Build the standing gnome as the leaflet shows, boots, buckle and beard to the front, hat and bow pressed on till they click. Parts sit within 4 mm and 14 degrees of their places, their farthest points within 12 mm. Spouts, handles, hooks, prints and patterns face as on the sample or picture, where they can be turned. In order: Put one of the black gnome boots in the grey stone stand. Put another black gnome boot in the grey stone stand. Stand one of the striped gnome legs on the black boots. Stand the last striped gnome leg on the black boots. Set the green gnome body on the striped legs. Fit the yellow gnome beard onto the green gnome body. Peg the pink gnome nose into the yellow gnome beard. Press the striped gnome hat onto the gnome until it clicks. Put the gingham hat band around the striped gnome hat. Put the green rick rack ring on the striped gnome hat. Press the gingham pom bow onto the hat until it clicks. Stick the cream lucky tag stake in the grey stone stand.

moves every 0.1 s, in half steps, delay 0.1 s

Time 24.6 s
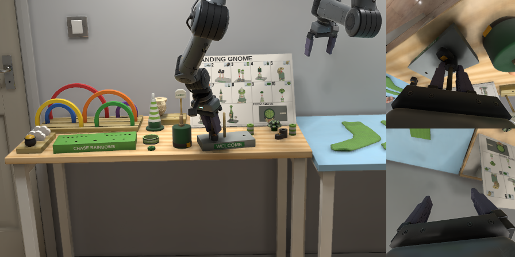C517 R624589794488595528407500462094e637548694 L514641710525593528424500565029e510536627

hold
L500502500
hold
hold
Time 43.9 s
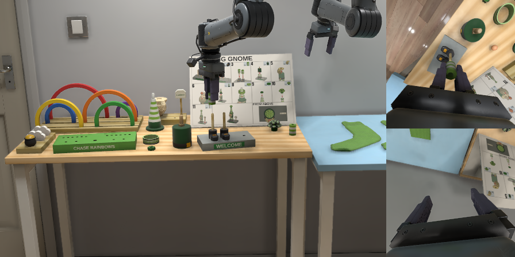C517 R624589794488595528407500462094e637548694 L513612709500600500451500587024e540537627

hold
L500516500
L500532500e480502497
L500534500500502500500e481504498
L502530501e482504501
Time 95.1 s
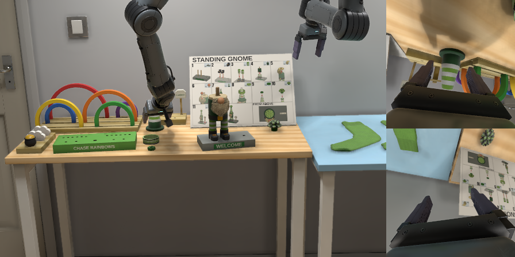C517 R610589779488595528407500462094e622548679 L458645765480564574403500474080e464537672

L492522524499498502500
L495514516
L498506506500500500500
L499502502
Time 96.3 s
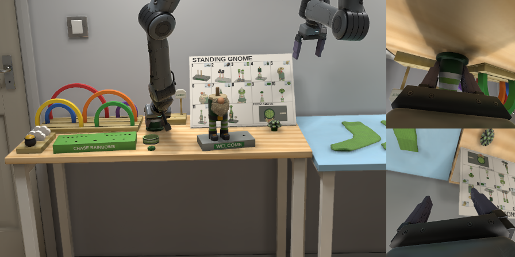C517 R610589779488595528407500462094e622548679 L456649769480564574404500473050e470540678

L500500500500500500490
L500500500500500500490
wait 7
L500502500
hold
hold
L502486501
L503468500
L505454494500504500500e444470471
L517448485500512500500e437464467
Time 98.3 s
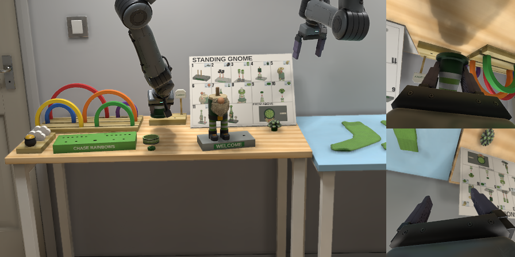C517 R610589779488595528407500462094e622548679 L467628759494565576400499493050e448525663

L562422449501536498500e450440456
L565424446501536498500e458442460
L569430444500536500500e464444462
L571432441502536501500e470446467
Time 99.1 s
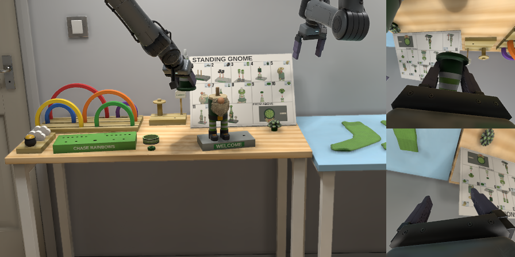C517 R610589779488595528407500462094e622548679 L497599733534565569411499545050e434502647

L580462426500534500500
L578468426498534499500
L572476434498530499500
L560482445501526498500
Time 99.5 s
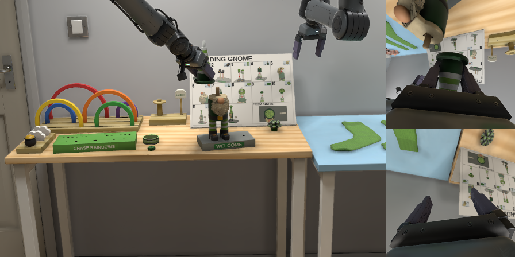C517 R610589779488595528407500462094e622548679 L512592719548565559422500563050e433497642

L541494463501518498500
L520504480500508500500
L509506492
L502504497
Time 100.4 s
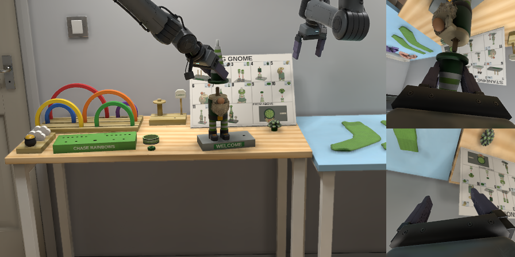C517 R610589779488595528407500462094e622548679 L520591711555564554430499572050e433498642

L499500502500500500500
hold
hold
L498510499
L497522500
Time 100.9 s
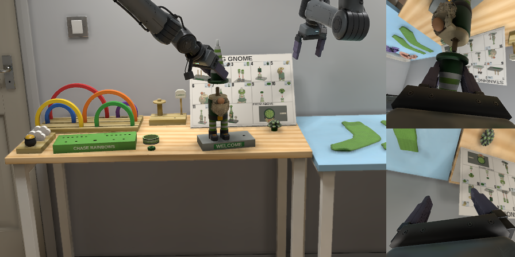C517 R610589779488595528407500462094e622548679 L520591711554564554430500571050e433499642

L497524500e502512514
L499520502
L500516500
L501514498
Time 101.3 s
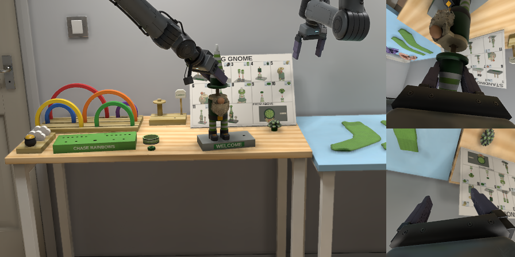C517 R610589779488595528407500462094e623548679 L520597712554564554430500571050e434501644

L500508500
hold
L500500500
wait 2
L500512500
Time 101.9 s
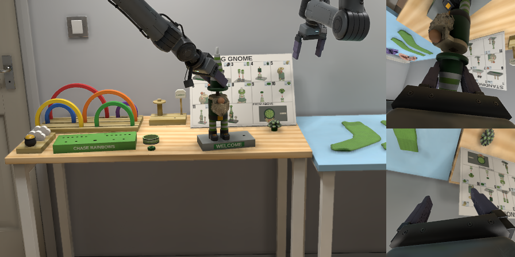C517 R610589779488595528407500462094e623548679 L520598712554564554430500571050e434502645

L500524500
L500526500
L500522500
L500518500
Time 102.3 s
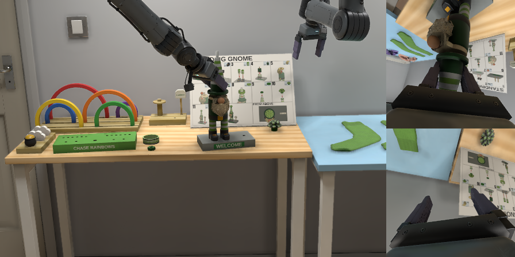C517 R610589779488595528407500462094e623548679 L520603711555564554430500571050e435505646

L500516500
L500520500
L500524500
L500524500
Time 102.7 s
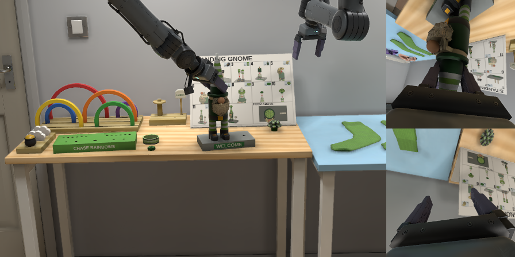C517 R609589779488595528407500462094e622548679 L520603712555563554430500571050e436506646

L500522500
L500512500
L500502500
L500494500
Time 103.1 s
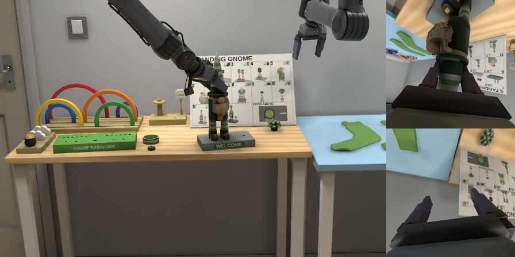C517 R610589779488595528407500462094e623549679 L520603712555563554430500571050e436506646

L498490499
L497490500
hold
hold
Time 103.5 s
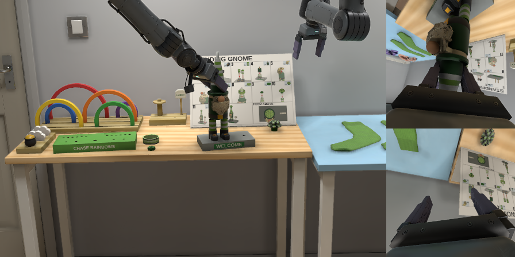C517 R610589779488595528407500462094e623549679 L520602712555564554430500572050e435505645

hold
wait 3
L498504499
L498508499500500500514
hold
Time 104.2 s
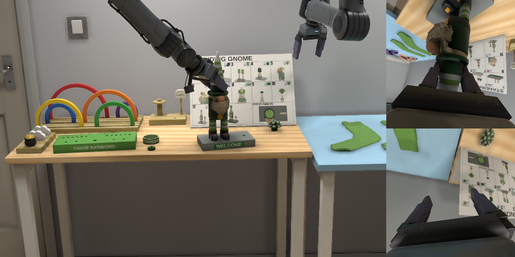C517 R610589779488595528407500462094e623548679 L520603711555564554430500571050e435505646

L500502500
hold
hold
hold
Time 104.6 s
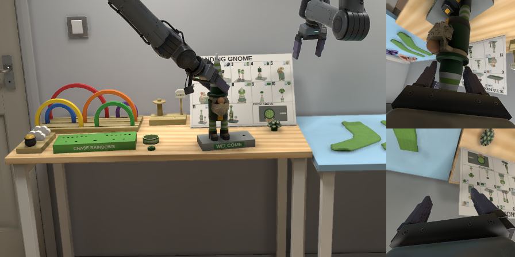C517 R610589779488595528407500462094e623548679 L520603711555564554430500571064e436505646

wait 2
L494482495
L487462487
L479446481
L479436478500500500507
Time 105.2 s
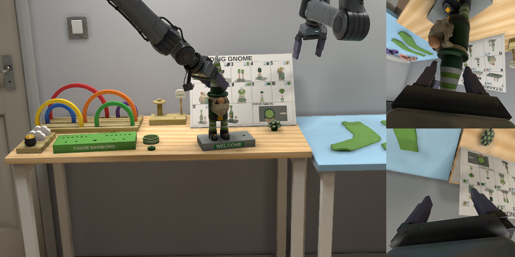C517 R610589779488595528407500462094e623548679 L518598710555564554430500571064e433499642

L474434478
L468444480500498500500
L454486494500486500500
L440534509500472500500
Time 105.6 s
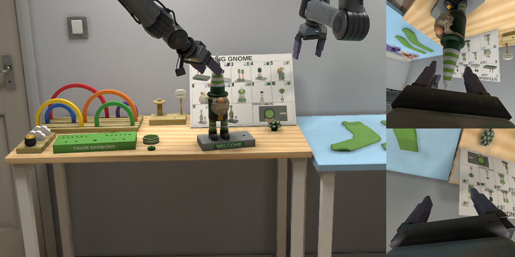C517 R609589779488595528407500462094e622548679 L509586706552565556427500568071e431486635

L432566518501464498500
L424578522501462498500
L422580523500462500500
L422582523499462502500e516556522
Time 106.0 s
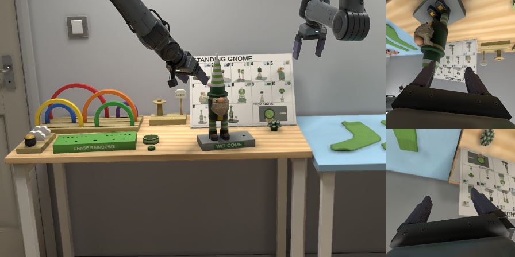C517 R610589779488595528407500462094e623548679 L493602710535564568411500546071e433495637

L423582521499462502500e517558523
L423580521502462501500e522560520
L421580520500460500500
L421580520499460502500
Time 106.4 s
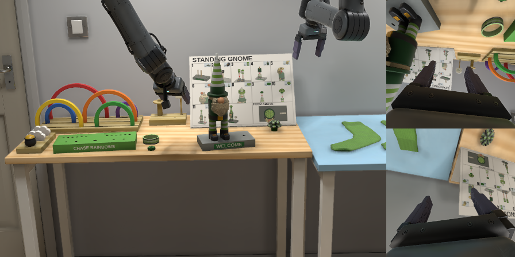C517 R610589779488595528407500462094e623548679 L476620715514564576402500518071e438508642

L421582520499462502500
L425580518500464500500
L438570518500468500500
L453556514499474502500
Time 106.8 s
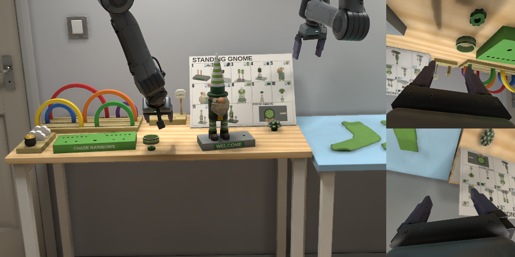C517 R610589779488595528407500462094e622548679 L460636719494564577400501492071e447522645

L471540511499484502500
L487526507
L496514505
L500506503
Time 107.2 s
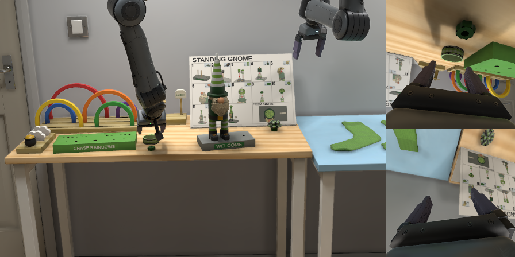C517 R610589779488595528407500462094e622548679 L456643721488564576401500485071e452528647

hold
L500500500
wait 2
L499512504
L500526510
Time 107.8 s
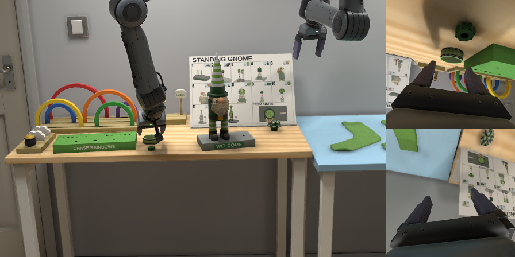C517 R610589779488595528407500462094e622548679 L456643721488564576401500485071e452528648

L502532514
L497530513e522522524
L497524510
L498516509
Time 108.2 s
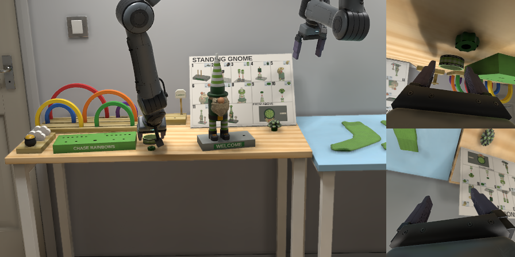C517 R610589779488595528407500462094e623549679 L456650724488564576401500485071e457534652

hold
hold
hold
L500500500500502500497
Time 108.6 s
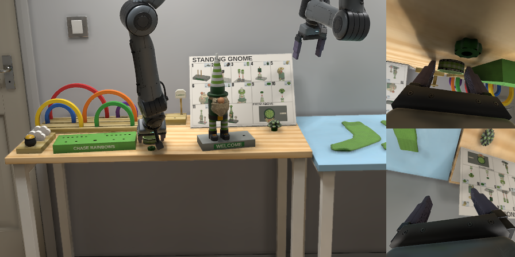C517 R610589779488595528407500462094e623549679 L456651725488564576401500485071e458534653

L500500500500502500496
hold
hold
L502500501500500500497
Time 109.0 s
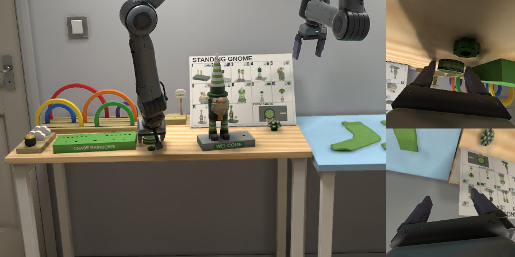C517 R610589779488595528407500462094e623549679 L456651725489564576401500486067e458534653

hold
L500500500500500500497
hold
L500500500500498500497
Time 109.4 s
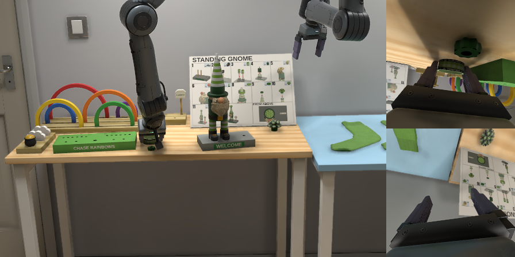C517 R610589779488595528407500462094e623549679 L456651725489564576401500486061e458534653

hold
hold
hold
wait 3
L500500500500500500497
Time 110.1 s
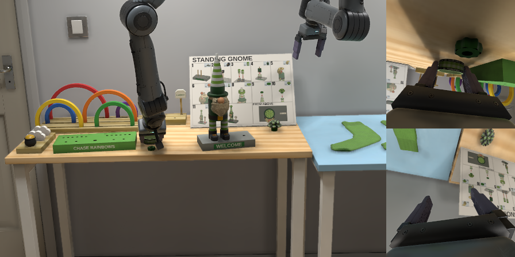C517 R610589779488595528407500462094e623549679 L456651725488564576401500485058e458534653

L500500500500500500496
L500500500500500500509
hold
hold
L500500500500500500497
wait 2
L500500500500500500509
hold
L500500500500500500497
L500500500500500500496
L500500500500500500509
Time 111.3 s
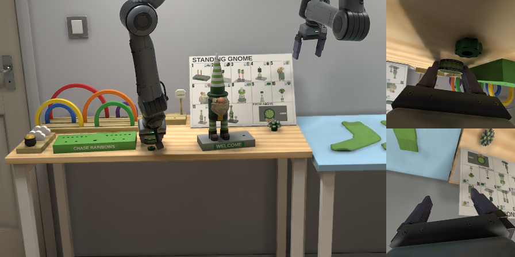C517 R610589779488595528407500462094e623549679 L456651725488564576401500485056e458534653

hold
L500498500500502500509
L500484500500502500497
L506466499500504500496
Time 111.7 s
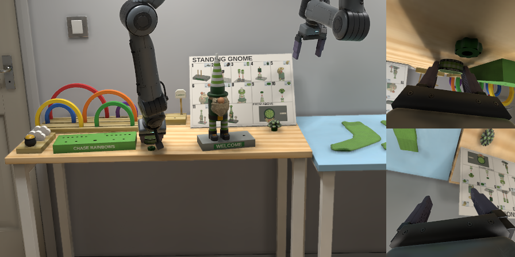C517 R610589779488595528407500462094e623549679 L456650725489564576401500486056e457533652

L520444498500516500509
L535428494500528500500
L543416493500534500500
L548410494500538500500
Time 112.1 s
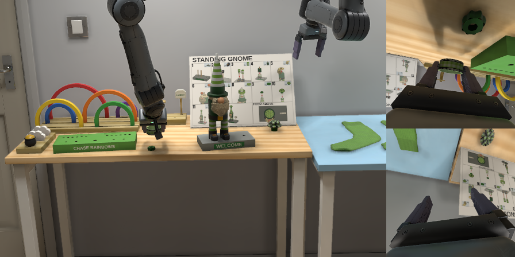C517 R610589779488595528407500462094e623549679 L461638724499564576400499500055e445520648

L551408494501540498500e446420488
L550410491501540498500
L550408491501540498500
L551408489498540499500
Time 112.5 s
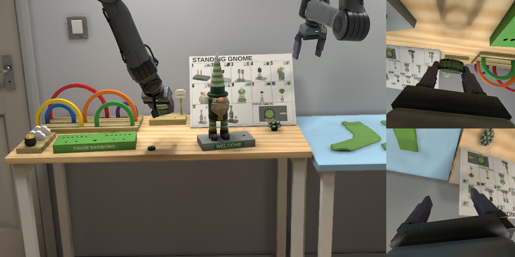C517 R610589779488595528407500462094e623549679 L472618722521564573404499528056e435503644

L550408491500540500500
L550408491501540498500
L549410490501540498500
L549410490500540500500
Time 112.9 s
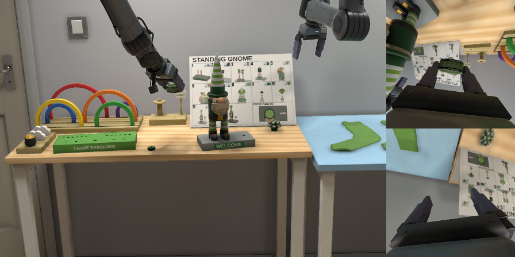C517 R610589779488595528407500462094e623549679 L484595720544564563418499558056e430488639

L550410488498540499500
L548410487498540499500
L548414487498540499500
L551422486500538500500
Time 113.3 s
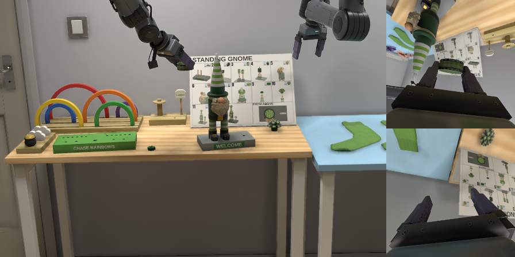C517 R610589779488595528407500462094e623549679 L494578717558565549436500577056e430477634

L555432487501538498500
L557444486500540497500
L561458484498540499500
L565474482500538500500
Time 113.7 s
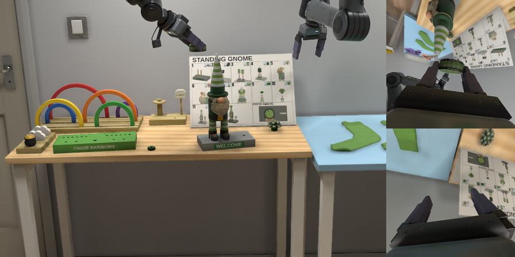C517 R610589779488595528407500462094e623549679 L506564714570564530461500592056e429477637

L563494483500534500500
L554512486500526500500e494530554
L533520493500516500500e496522538
L512520497
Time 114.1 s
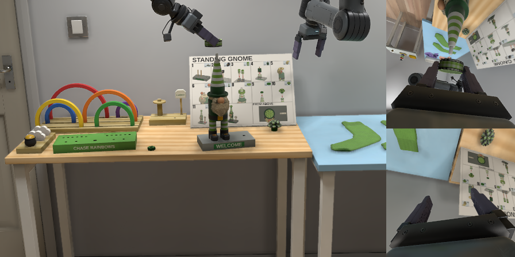C517 R610589779488595528407500462094e623548679 L518563710575564513483500599056e428483647

L504516498
L500508500
hold
hold
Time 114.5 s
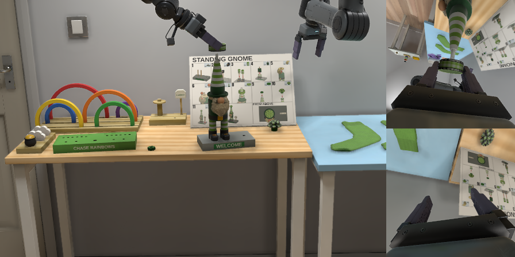C517 R610589779488595528407500462094e622548679 L519566710575564512484500599056e428484648

hold
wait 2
L500516500
L500534500
L500548500
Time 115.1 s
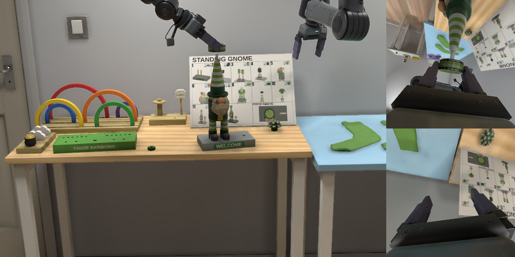C517 R609589779488595528407500462094e622548679 L519569710575564512484500599056e428486649

L500558500
L501568498
L500574500
L500572500
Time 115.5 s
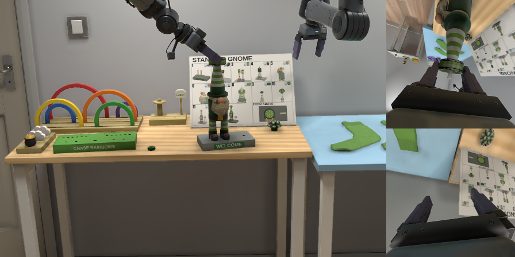C517 R610589779488595528407500462094e622548679 L519584710576564512484500599056e430494653

L500564500
L500550500
L498538499
L500530500
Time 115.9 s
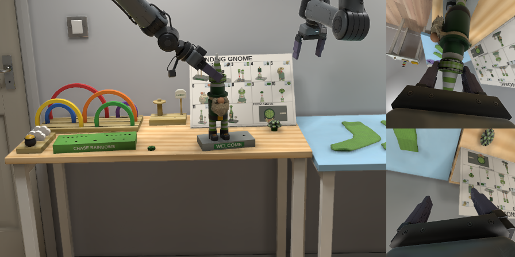C517 R610589779488595528407500462094e622548679 L519595710576564512484500599056e432500656

L500526500
L500524500500500500509e503510512
L500520500
L499518502500500500509
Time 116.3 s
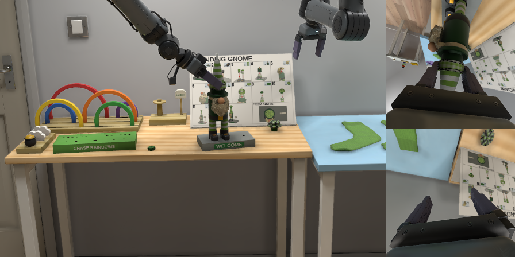C517 R610589779488595528407500462094e623549679 L519601710576564512484500599058e433503658

L501516498
L500510500500500500509
hold
hold
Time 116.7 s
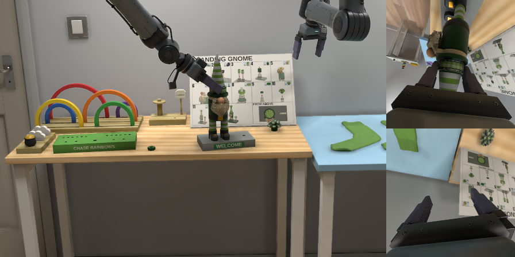C517 R610589779488595528407500462094e623549679 L519603710576564512484500599058e434504659

hold
hold
L500500500499498502511
hold
L501500498500500500500
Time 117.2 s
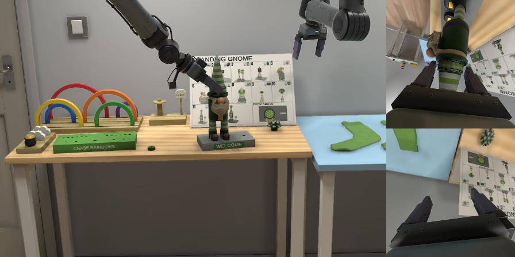C517 R610589779488595528407500462094e623549679 L519603710576564512484500599069e434504659

hold
L500500500
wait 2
L491482498
L484464498
L475448496
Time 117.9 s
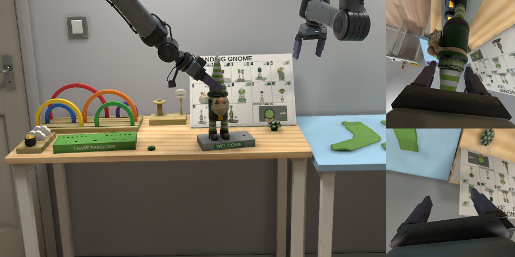C517 R610589779488595528407500462094e623549679 L517599709575565512484500599069e432501657

L471438495500500500477
L464438495500502500500
L456454494502504501500
L446500494501510506500
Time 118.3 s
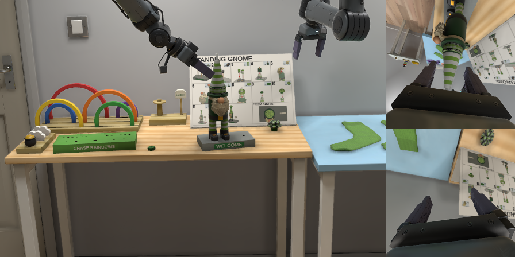C517 R610589779488595528407500462094e623549679 L509587708575565512485500599069e429491650

L434548494501518511500
L429574493500520513500
L428580492500520513500e506524545
L426582494502522514500
